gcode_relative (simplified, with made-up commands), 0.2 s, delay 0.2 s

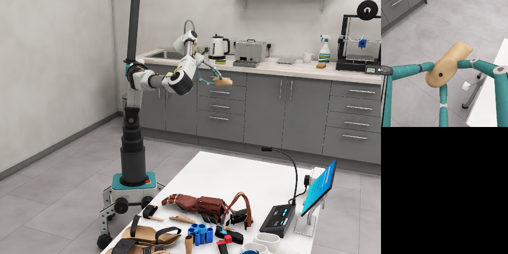R 513 -200 383, 71 0 -70, -30 -90 -30, 43, tips 0 -28 198, 27 13 198, -24 11 198. Base. Camera 73 -2419 930, 12 93 -35, 99 -13 0

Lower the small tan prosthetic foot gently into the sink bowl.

G91 G1 X0.0 Y0.0 Z0.0 A0.0 B0.0 C0.0 S28.4
M100 (base) -8.5 56.0 2.7
